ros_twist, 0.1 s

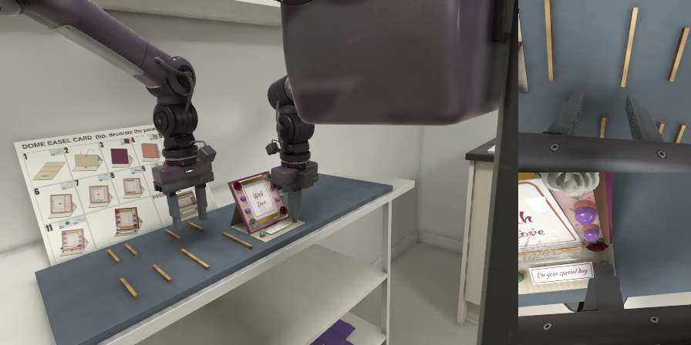R 362 -119 941, 9 0 -100, -2 -100 0, 0. L 439 113 983, 0 0 -100, -1 100 0, 48. Base. Camera -128 386 1221, 75 -62 -24, -65 -75 -8

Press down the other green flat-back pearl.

right_twist: {linear: {x: 0.000, y: 0.000, z: -0.004}, angular: {x: 0.00, y: 0.00, z: 0.00}}
right_gripper: {position: 0.000}
left_twist: {linear: {x: 0.000, y: 0.000, z: 0.000}, angular: {x: 0.00, y: 0.00, z: 0.00}}
left_gripper: {position: 0.048}
cmd_vel: {linear: {x: 0.000, y: 0.000}, angular: {z: 0.00}}
